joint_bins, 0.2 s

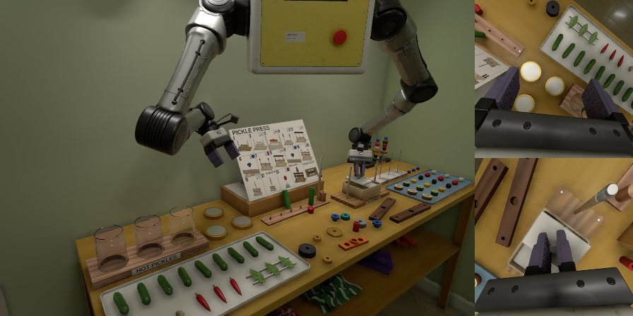R joints 40 49 -90 72 88 -68 34, 330 -378 122, -48 12 -87, 24 97 0, 12. L joints -41 21 1 135 53 -104 76, 93 214 280, -35 -50 -79, -83 55 2, 94. Torso joints 741. Base. Camera -874 232 594, 95 -5 -31, -5 -100 0

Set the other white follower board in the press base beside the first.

128 128 128 127 128 128 128 0 128 128 128 128 128 128 128 255 128 128 128 128
